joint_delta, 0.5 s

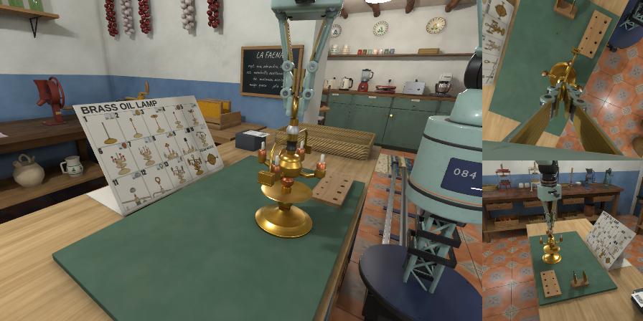R joints 33 35 94 0 51 132, 707 -433 295, 0 0 -100, -26 97 0, 7. Torso joints 162. Camera 1181 -260 355, -79 -50 -35, -55 84 3

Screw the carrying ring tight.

R500500500500500636493
